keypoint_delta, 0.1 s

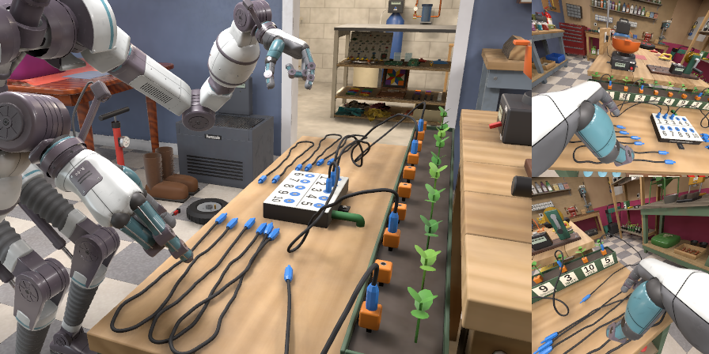R -135 321 589, 59 75 29, 41 4 -91, 51, tips 22 9 154, 21 106 155, 9 55 93. L 61 212 1205, -7 77 -64, -99 0 11, 50, tips 21 -10 153, 22 -106 155, 9 -54 92. Base. Camera 409, 0 37 93, 100 0 0

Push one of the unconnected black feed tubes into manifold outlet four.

R491513474509491502490506506t500500500m500500499 L500500500504500499495500500t500500500i500500500m500500500 B500500500
